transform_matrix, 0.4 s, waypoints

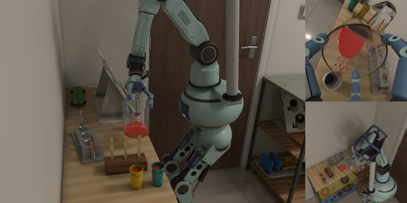R 357 226 150, 15 86 -50, 99 -11 10, 111, tips 0 -65 146, 54 30 147, -55 30 147. Base. Camera 576 1390 697, -22 -89 -41, -97 23 3
matrix: -0.029 0.988 0.149 0.357 0.504 -0.114 0.856 0.226 0.863 0.100 -0.495 0.150; gripper: 0.111; thumb: 0.000 -0.065 0.146; index: 0.054 0.030 0.147; middle: -0.055 0.030 0.147
base: 0.000 0.000 0.000

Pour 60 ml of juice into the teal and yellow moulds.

matrix: -0.030 0.988 0.149 0.357 0.499 -0.114 0.859 0.226 0.866 0.101 -0.490 0.150; gripper: 0.096; thumb: 0.000 -0.034 0.146; index: 0.017 0.003 0.140; middle: -0.018 0.007 0.141
